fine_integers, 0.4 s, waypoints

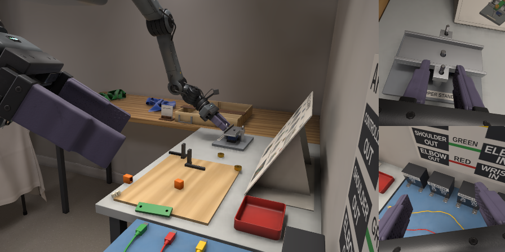R 374 -435 1178, 79 27 -55, 38 -92 9, 94. L 374 603 893, 79 -16 -59, -20 -98 0, 36. Base. Camera 506 -677 1263, -22 94 -28, 97 23 3
37402,-43516,117789,-26124,-5745,-14335,9400,37368,60341,89297,27056,-2692,13777,3630,0,0,0

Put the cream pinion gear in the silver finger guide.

37378,-43476,117761,-26123,-5746,-14337,9400,35158,57936,93292,27053,-2646,13831,3929,-2,4,0
